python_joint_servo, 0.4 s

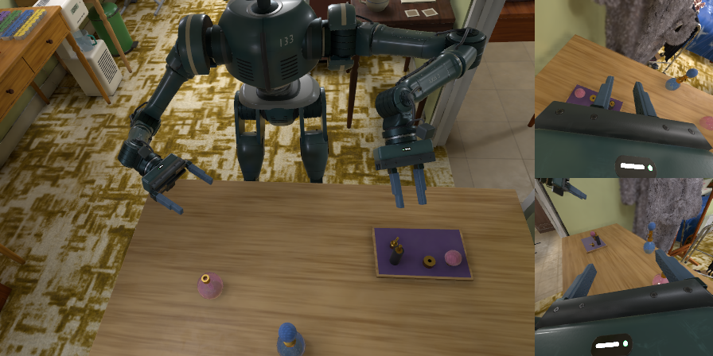R joints 25 42 -11 108 -82 55 -48, 519 -167 228, 49 85 -20, 87 -47 14, 104. L joints 106 65 -95 111 53 -68 -117, 580 333 291, 79 15 -59, 18 -98 0, 35. Torso joints 361. Base. Camera 1007 136 956, -59 -13 -80, -7 99 -11
right.servo_j([0.430, 0.730, -0.184, 1.886, -1.438, 0.952, -0.846])
right.gripper.move(0.104)
left.servo_j([1.858, 1.136, -1.666, 1.932, 0.928, -1.183, -2.034])
left.gripper.move(0.035)
torso.move(0.361)
base.move(0.000, 0.000, 0.000)

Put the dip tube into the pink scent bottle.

right.servo_j([0.381, 0.634, -0.287, 1.851, -1.836, 0.690, -0.593])
left.servo_j([1.760, 1.155, -1.735, 1.973, 0.782, -1.101, -1.919])
